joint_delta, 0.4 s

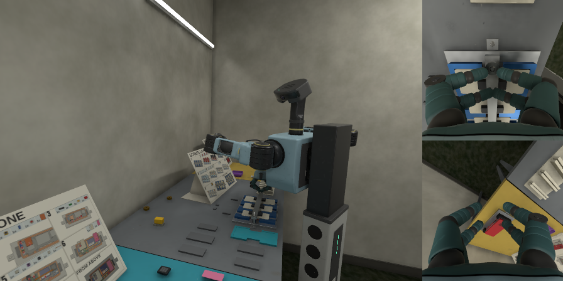R joints 78 117 -72 127 93 -84 -53, 314 -479 160, 16 -7 -99, 43 90 0, 34, tips 19 -25 131, 19 25 131, -19 25 131, -19 -25 131. L joints 93 4 -103 117 88 -77 141, 256 -59 52, -1 0 -100, -88 -48 0, 11, tips 19 13 109, 19 -14 109, -19 -6 108, -19 6 108. Torso joints 643. Base. Camera -434 984 521, 72 -68 -15, -69 -73 2

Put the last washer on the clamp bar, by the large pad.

R500500500500500500500501t500500500i500500500m500500500r500500500 L487496481494479512502489t500495497i500506496m500504497r500496497 B500500500
